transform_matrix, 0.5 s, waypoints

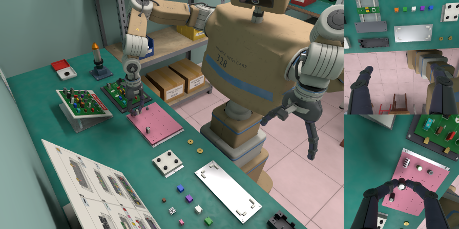R 444 -197 75, 1 0 -100, -94 -35 -1, 13, tips 0 -15 146, 0 15 146. L 274 352 291, 0 0 -100, 0 -100 0, 126, tips 0 75 146, 0 -74 147. Base. Camera 785 528 787, -43 -59 -68, -81 59 0
right matrix: 0.349 -0.937 0.007 0.444 -0.937 -0.349 0.001 -0.197 0.001 -0.007 -1.000 0.075; gripper: 0.013; thumb: 0.000 -0.015 0.146; index: 0.000 0.015 0.146
left matrix: 1.000 0.001 -0.003 0.274 0.001 -1.000 -0.002 0.352 -0.003 0.002 -1.000 0.291; gripper: 0.126; thumb: 0.000 0.075 0.146; index: 0.000 -0.074 0.147
base: 0.000 0.000 0.000

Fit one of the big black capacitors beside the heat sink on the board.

right matrix: -0.677 -0.736 -0.002 0.442 -0.736 0.677 -0.001 -0.305 0.002 0.001 -1.000 0.076; gripper: 0.000; thumb: 0.000 -0.006 0.143; index: 0.000 0.003 0.141
left matrix: 1.000 0.001 -0.002 0.274 0.001 -1.000 0.000 0.351 -0.002 0.000 -1.000 0.291
